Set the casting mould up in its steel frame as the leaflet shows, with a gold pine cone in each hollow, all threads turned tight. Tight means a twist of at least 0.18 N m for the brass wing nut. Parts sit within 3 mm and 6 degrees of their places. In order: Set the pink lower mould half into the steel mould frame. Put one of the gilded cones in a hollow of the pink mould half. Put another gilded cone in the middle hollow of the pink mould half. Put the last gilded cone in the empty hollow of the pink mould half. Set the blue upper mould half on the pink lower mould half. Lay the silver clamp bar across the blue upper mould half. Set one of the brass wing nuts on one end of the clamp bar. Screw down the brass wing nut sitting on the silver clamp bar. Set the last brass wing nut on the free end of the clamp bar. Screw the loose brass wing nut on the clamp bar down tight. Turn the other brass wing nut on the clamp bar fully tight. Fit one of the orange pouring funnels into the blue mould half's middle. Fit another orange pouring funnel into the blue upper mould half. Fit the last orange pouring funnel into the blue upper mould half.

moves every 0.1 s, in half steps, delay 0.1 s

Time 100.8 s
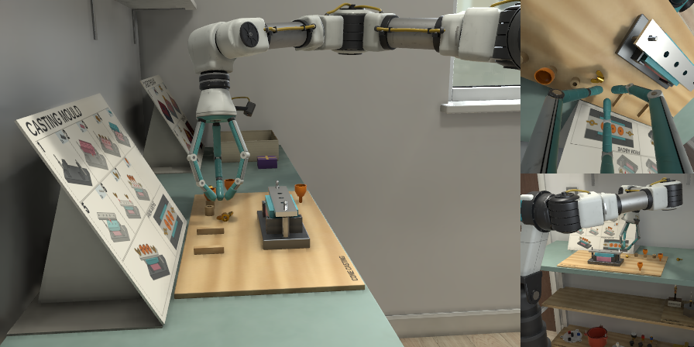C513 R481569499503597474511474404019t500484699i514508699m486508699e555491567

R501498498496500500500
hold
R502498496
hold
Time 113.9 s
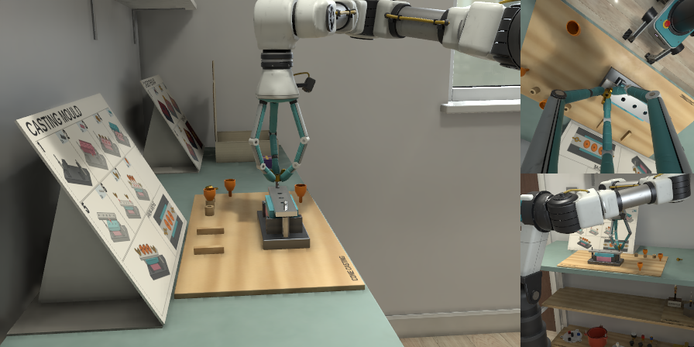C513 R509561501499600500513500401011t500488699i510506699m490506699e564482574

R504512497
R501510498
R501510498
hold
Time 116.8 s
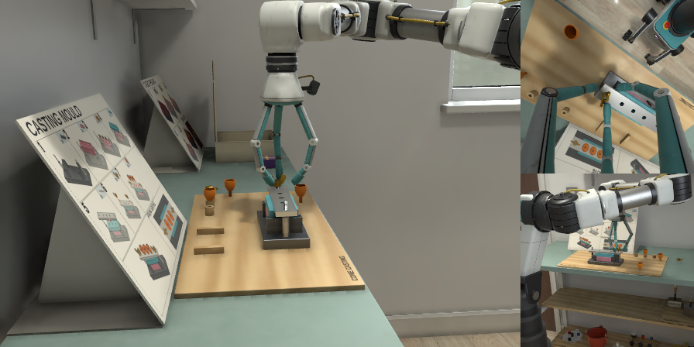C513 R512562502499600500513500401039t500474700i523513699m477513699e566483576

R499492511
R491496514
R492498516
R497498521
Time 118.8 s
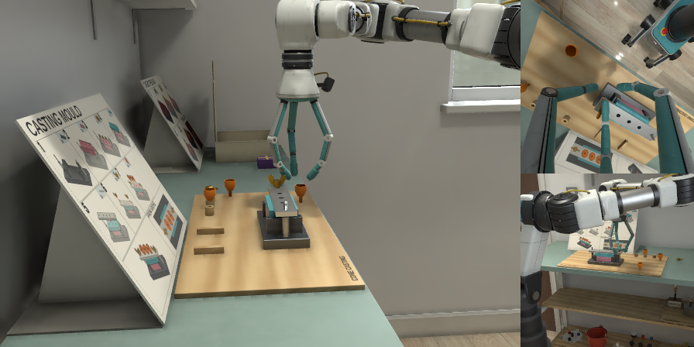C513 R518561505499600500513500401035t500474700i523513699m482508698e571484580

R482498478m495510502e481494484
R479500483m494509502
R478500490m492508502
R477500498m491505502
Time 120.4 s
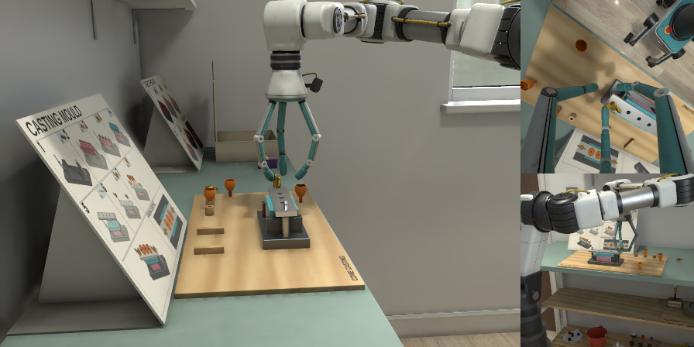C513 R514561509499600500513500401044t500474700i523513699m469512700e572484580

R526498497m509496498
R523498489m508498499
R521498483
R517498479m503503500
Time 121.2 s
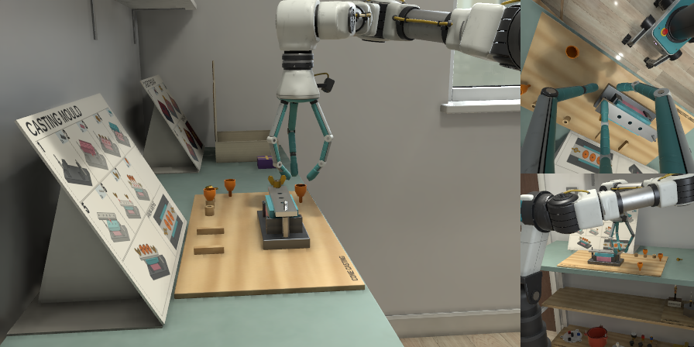C513 R519561505499600500513500401035t500474700i523513699m482507698e572483580

R487498476m497511502
R483498481m495510502
R481500484m494509502
R477500492m492506502
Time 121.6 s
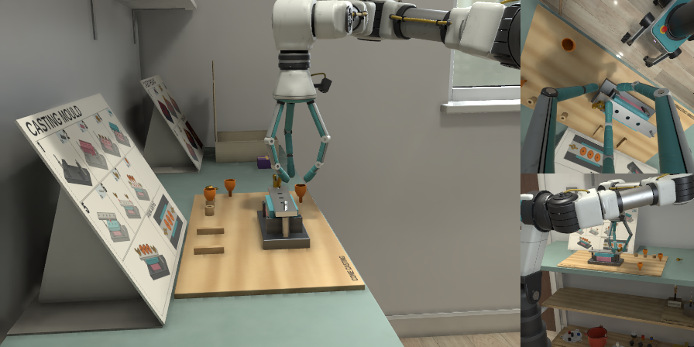C513 R516561502499600500513500401038t500474700i523513699m483516699e568483578

R477500498m491503502
R478498505
R481498508
R485498513m494498501
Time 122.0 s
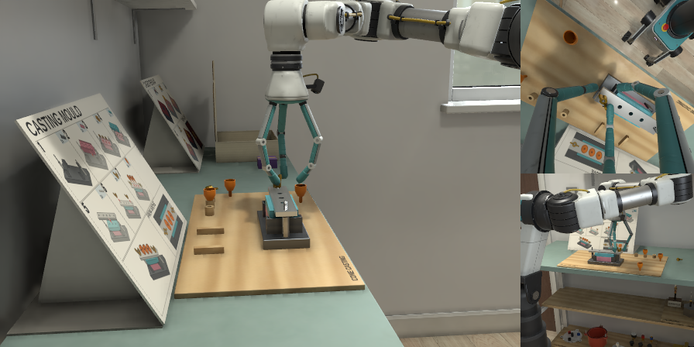C513 R513561502499600500513500401042t500474700i523513699m478520700e567483577

R490498517m495497501
R494498522m495495500
R502498523m496493500
R507498523m497492500
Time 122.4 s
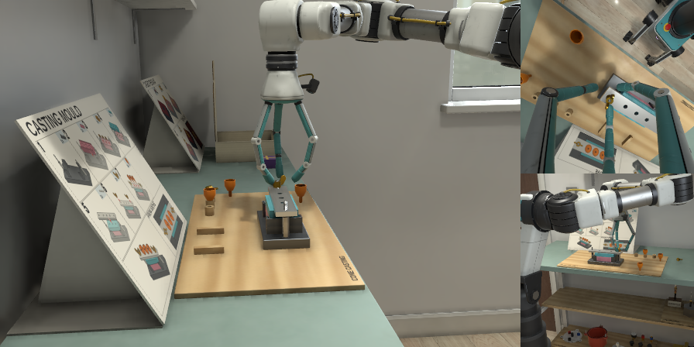C513 R511561505499600500514500401043t500474700i523513699m475520700e568484577

R514498522m498491499
R518498517m501491499
R524498514m504492498
R527498508m506493498
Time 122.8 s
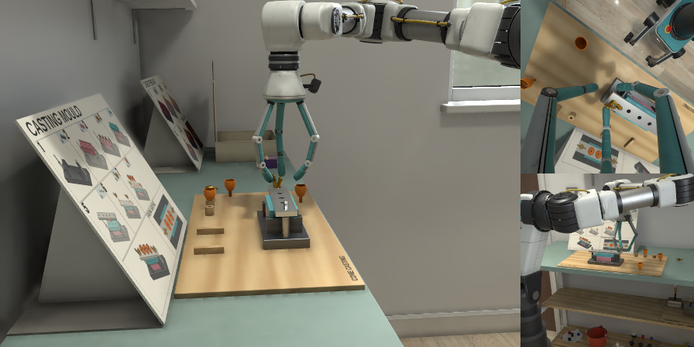C513 R513561508499600500513500401044t500474700i523513699m469514701e571484579

R528498502m508494498
R526498497m509496498
R524498491m509498499
R521498483m507500499
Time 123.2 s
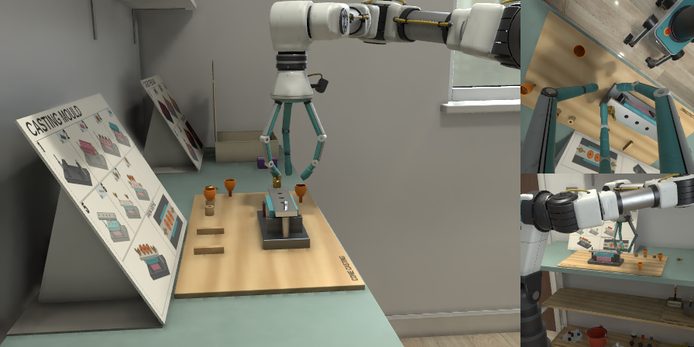C513 R517561509499600500513500401039t500474700i523513699m475507699e574485582

R516498481m506502500
Rm504504500
Rm502506501
Rm501508501
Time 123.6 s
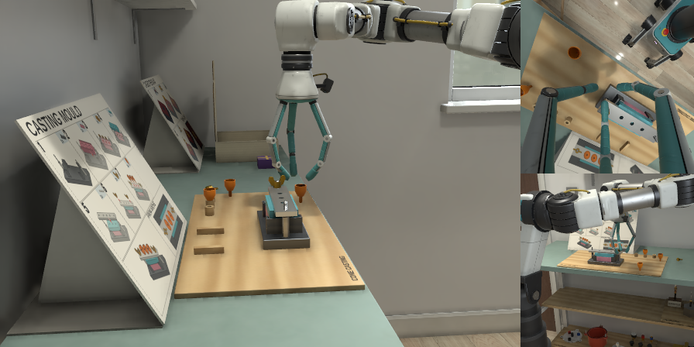C513 R518561507499600500513500401036t500474700i523513699m481507698e573485581

Rm500509501
Rm499509501
Rm497508501
hold
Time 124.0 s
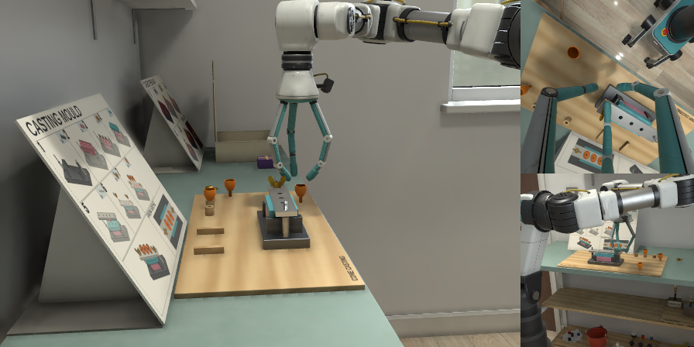C513 R519561507499600500513500401037t500474700i523513699m481512699e573485581

R502498492m496506501e502492501
R501498483m495505501e494494495
R500498478
R494498475m495504502
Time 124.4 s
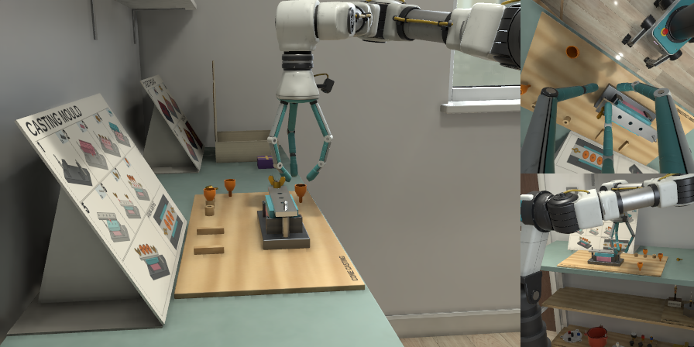C513 R519561506499600500513500401038t500474700i523513699m480514699e573484581

R490498475m495504502
R486498478
R482498483m495505501
R477498487m494505501
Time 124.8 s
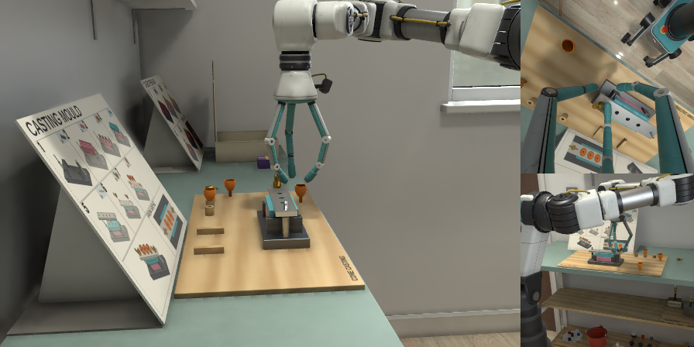C513 R517561503499600500513500401039t500474700i523513699m479514699e569483579

R477498493
R478500500m494501501
R480500506m495499501
R483498512m495497501
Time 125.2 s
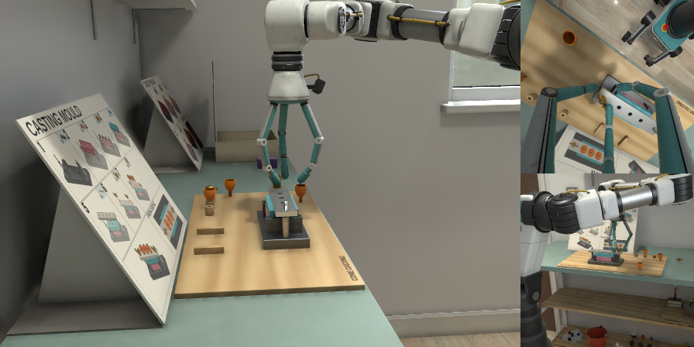C513 R513562502499600500513500401042t500474700i523513699m477518700e567483577

R488498516m496496501
R491498518m496495500
R499498522m497494500
R503498521
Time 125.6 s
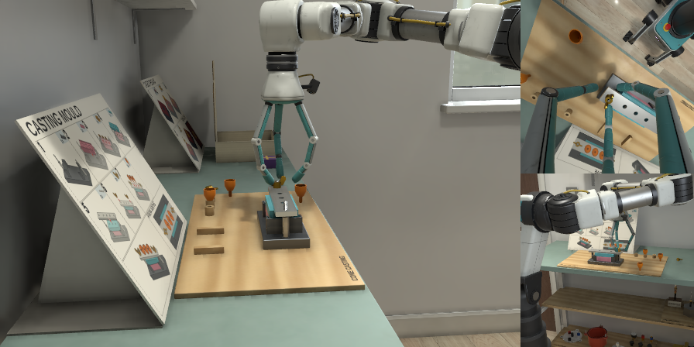C513 R511562505499600500514500401043t500474700i523513699m474518701e568484577

R509498522m499493499
R517498521m501492499
R521498517m503492498
R524498514m505493498
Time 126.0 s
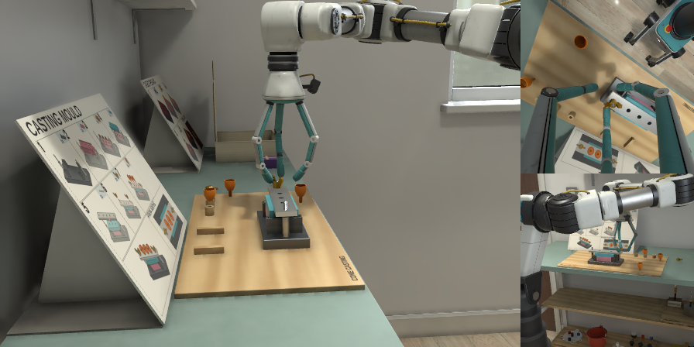C513 R513562508499600500513500401044t500474700i523513699m470514701e571485580

R526498506m507494498
R527498499m509496498e515498509
R526498492m509497499e509496504
R524498487m508499499
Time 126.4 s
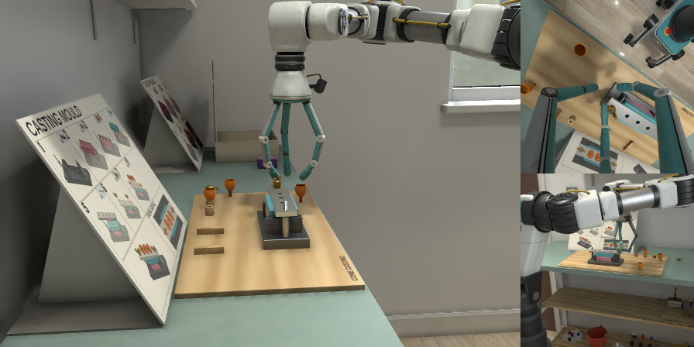C513 R516562509499600500513500401039t500474700i523513699m476507699e573485581

R519498483m506502500
R515498478m504504500
R507498475m503506500
R502498472m502507500
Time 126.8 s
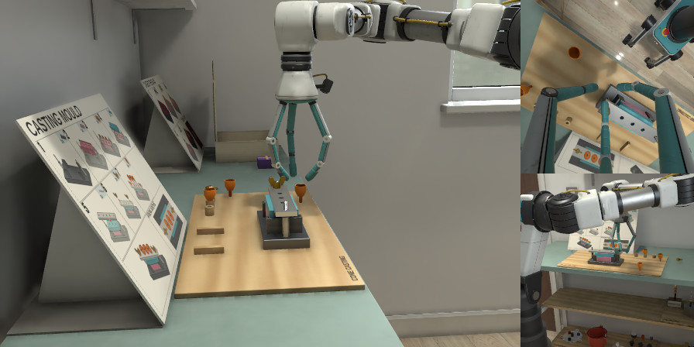C513 R518562507499600500513500401036t500474700i523513699m480507698e573484581

R495498473m500508501
R490498475m498508501
R486498478m497508502
R483500481m495508502
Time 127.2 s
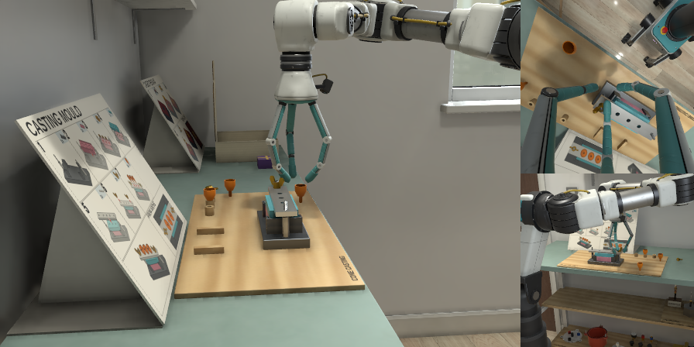C513 R517562503499600500513500401035t500474700i523513699m483511698e569484579

R479500488m493507502
R477500493m492505502
R478498500m491503502
R480498506m492501501
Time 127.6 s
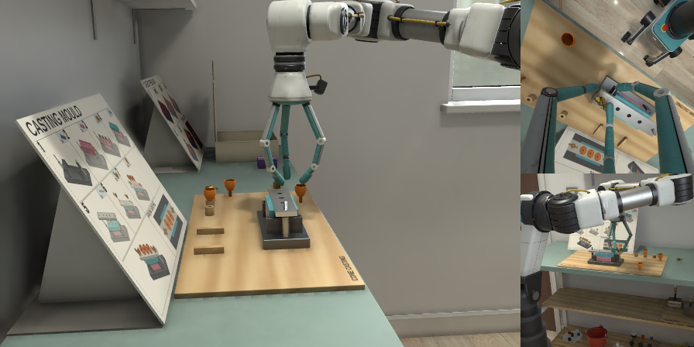C513 R514562502499600500513500401039t500474700i523513699m480518699e567484577

R483498508m493499501
R491498505m494497501
Rm495496500
Rm496495500
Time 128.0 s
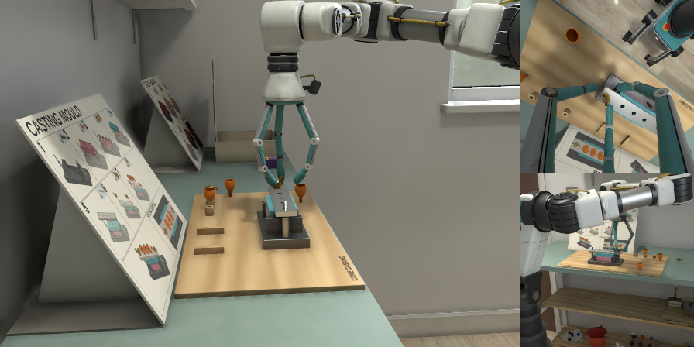C513 R512562503499600500514500401042t500474700i523513699m476518700e567484577

Rm497495500
Rm497495500
Rm498494500
hold
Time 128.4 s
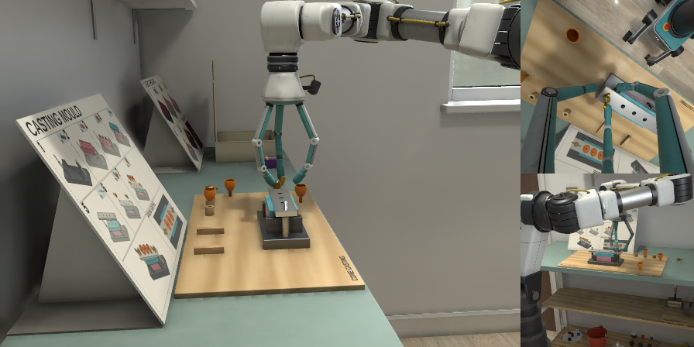C513 R512562503499600500514500401042t500474700i523513699m475516700e567484577

Rm499494500
R501494498
R501484498m500495499
R499472502
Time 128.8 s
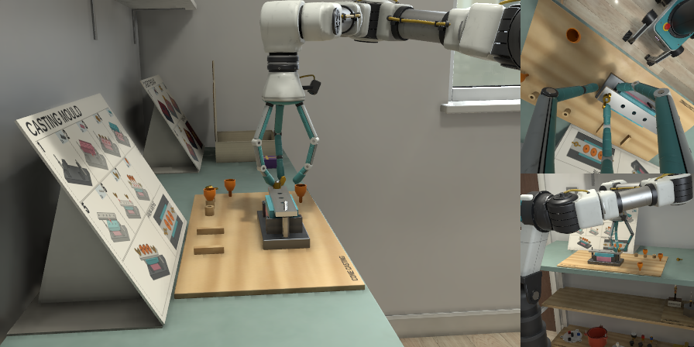C513 R512562503499600500513500401041t500474700i523513699m475514700e567484577

R493460510500504500500m501495499
R484458525497508501500m502495499e519482511
R468474549493516501500m502495499
R451494572490524502500t500504500i498498500m504500500
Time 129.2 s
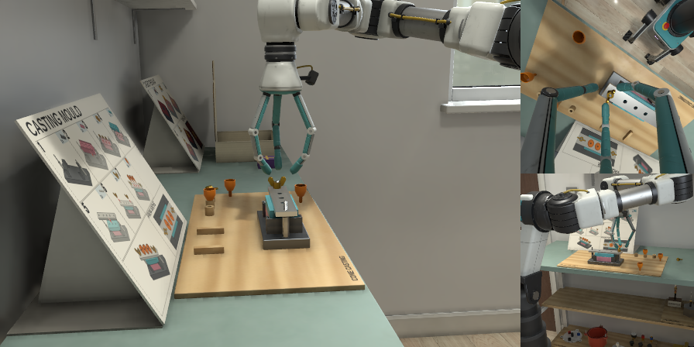C513 R510557505499600499511500401039t500474700i523513699m476510699e568482577

R436512594488530503500t500505500i493495500m506501500
R425520608486534502500t500505500i492495500
R421524615485536504500t500505500i496498500m505499500
R420524617485536504500t500505500i497499500m504498500
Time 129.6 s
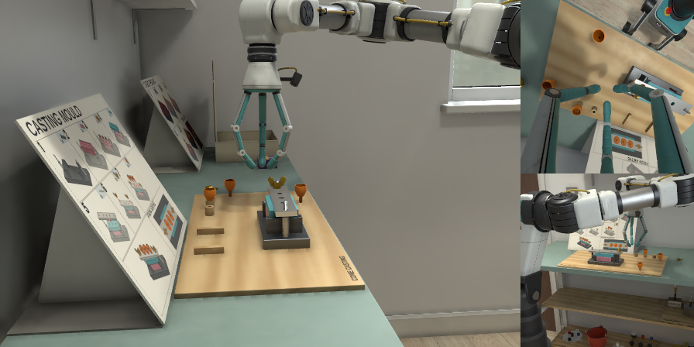C513 R498559521497600491493491401025t500481699i516509699m482510699e574486582

R420524617487538505500t500501500i499500500m501500500e519524516
R420524617487538505500t500507498i490494497m509495497e509520509
R419524616487538505500t500501500i500500501m501500500e499518502
R419524619487538505500t500506498i494497498m507496498e495514497
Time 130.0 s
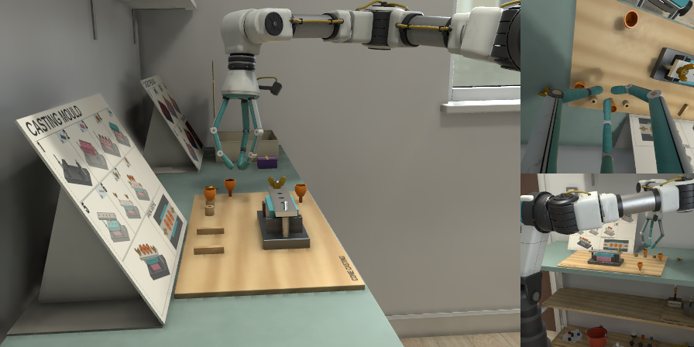C513 R485563539493599484474483405012t500487698i510506698m489507698e576489584

R420524617487538505500t500497501i505503502m497502502
R423526616487536505500i503502501
R427524607487534505500
R436520594489530504500
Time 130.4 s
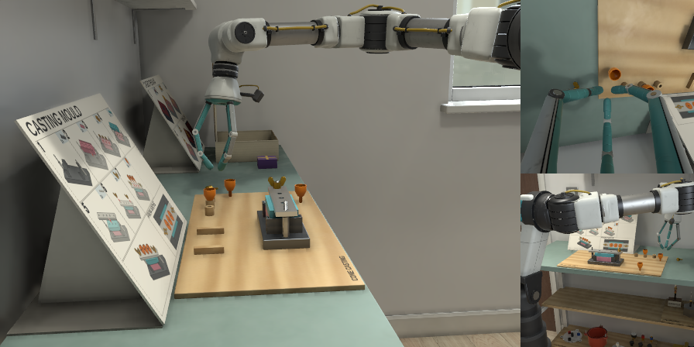C513 R472567557488597478456475414019t500484699i514508699m486508700e573491582

R451512570492524503500
R469508547495516502500
hold
R495500511
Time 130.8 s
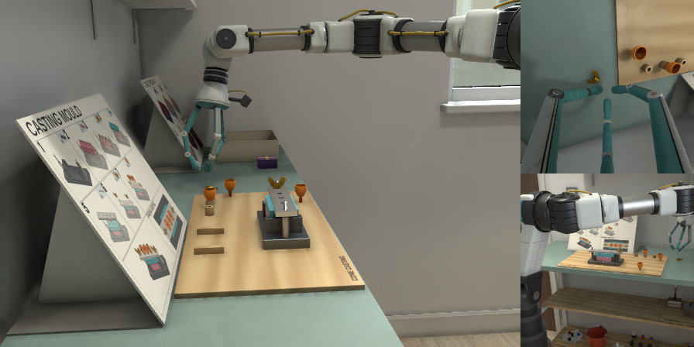C513 R466569566485596475448471420019t500484699i514508699m486508700e570493580

R499496502501502503500
R501496498
hold
hold
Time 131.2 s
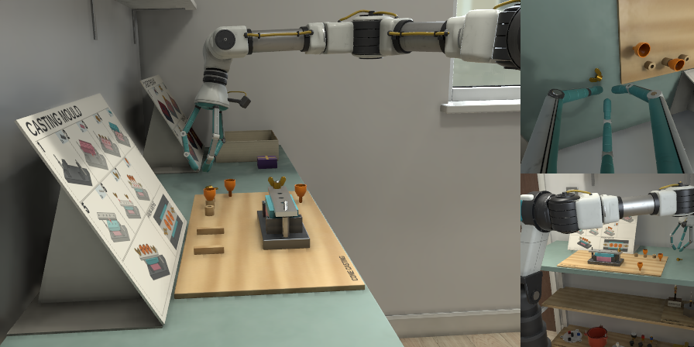C513 R465569567484596476447471420019t500484699i514508699m486508700e569493580

R505504498
R507514499500502500500
R514532502500506500500
R518546504500508500500
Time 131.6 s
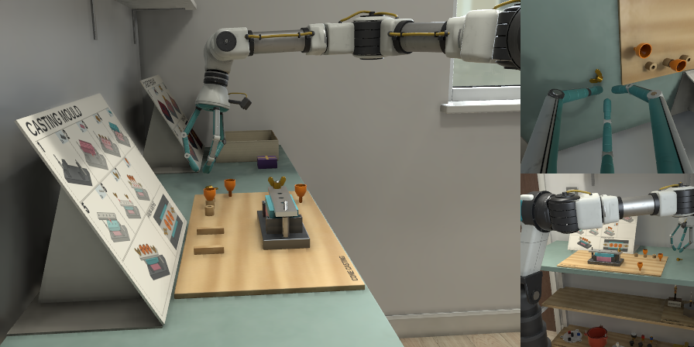C513 R465571567484596476447471421019t500484699i514508699m486508700e570494580

R520552505e512518508
R516550503e509516504
R510538502500502500500
R505528498
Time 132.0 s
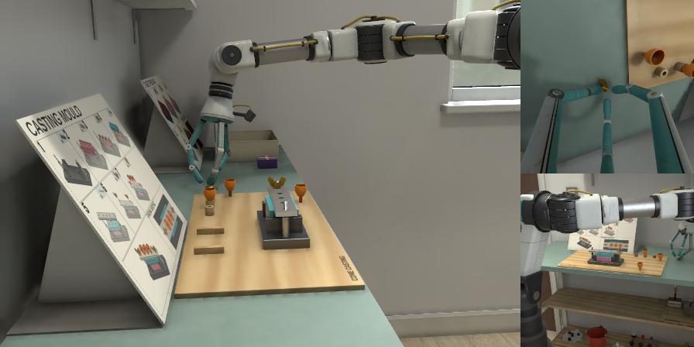C513 R468579568483596476444471422019t500484699i514508699m486508700e572496582

R504516497
hold
hold
Rt500502500i498498500m502498500
